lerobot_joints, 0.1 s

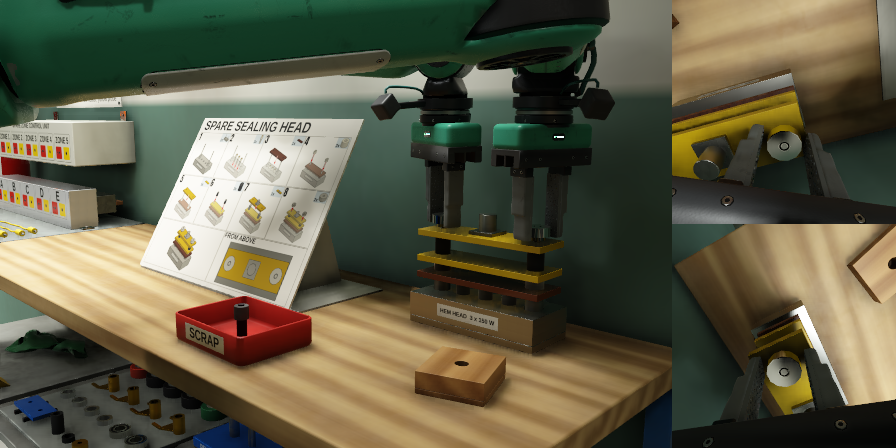R joints 97 23 -98 65 98 -88 -45, 739 -157 141, -1 0 -100, -100 6 1, 38. L joints 99 5 -101 60 102 -85 40, 709 -23 141, 2 1 -100, 24 97 1, 38. Torso joints 556. Base. Camera 131 -698 278, 51 84 -17, 85 -52 -1
{"right_j1.pos": 97.3, "right_j2.pos": 22.7, "right_j3.pos": -97.9, "right_j4.pos": 64.8, "right_j5.pos": 98.3, "right_j6.pos": -88.4, "right_j7.pos": -45.0, "right_grip.pos": 34, "left_j1.pos": 99.3, "left_j2.pos": 4.6, "left_j3.pos": -101.4, "left_j4.pos": 59.8, "left_j5.pos": 102.2, "left_j6.pos": -85.2, "left_j7.pos": 40.1, "left_grip.pos": 34, "t1.pos": 555.6, "forward.pos": 0.0, "left.pos": 0.0, "turn_left.pos": 0.0}

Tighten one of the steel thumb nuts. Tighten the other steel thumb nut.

{"right_j1.pos": 97.2, "right_j2.pos": 22.6, "right_j3.pos": -97.6, "right_j4.pos": 64.7, "right_j5.pos": 98.0, "right_j6.pos": -88.7, "right_j7.pos": -72.1, "right_grip.pos": 34, "left_j1.pos": 100.1, "left_j2.pos": 4.6, "left_j3.pos": -102.8, "left_j4.pos": 60.0, "left_j5.pos": 103.7, "left_j6.pos": -84.3, "left_j7.pos": 67.0, "left_grip.pos": 34, "t1.pos": 555.0, "forward.pos": 0.1, "left.pos": 0.0, "turn_left.pos": 0.0}
